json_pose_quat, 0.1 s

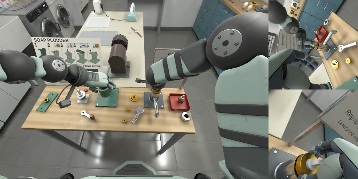R 526 -122 122, 0 2 -100, 88 -47 -1, 41, tips 11 12 104, 20 65 105, 5 66 105, -9 35 48. L 415 129 260, 28 7 -96, -24 97 0, 40, tips 13 -13 105, 20 -65 105, 5 -66 105, -8 -33 55. Base. Head 0 53. Camera 128 1 645, 60 0 -80, 0 -100 0
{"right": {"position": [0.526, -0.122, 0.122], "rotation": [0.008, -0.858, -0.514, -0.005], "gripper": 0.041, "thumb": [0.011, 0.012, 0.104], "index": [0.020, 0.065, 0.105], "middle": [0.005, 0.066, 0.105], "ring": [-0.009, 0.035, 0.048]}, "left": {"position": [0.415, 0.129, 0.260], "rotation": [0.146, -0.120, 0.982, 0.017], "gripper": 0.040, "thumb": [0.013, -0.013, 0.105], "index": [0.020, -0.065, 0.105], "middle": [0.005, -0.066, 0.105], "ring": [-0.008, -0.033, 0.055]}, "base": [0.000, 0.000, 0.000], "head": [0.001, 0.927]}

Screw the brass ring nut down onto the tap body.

{"right": {"position": [0.526, -0.120, 0.123], "rotation": [0.009, -0.944, -0.329, -0.002], "gripper": 0.027, "thumb": [0.014, 0.025, 0.102], "index": [0.019, 0.059, 0.104], "middle": [0.005, 0.059, 0.103], "ring": [-0.009, 0.036, 0.047]}, "left": {"position": [0.415, 0.130, 0.260], "gripper": 0.041, "thumb": [0.012, -0.012, 0.105], "ring": [-0.008, -0.034, 0.055]}}
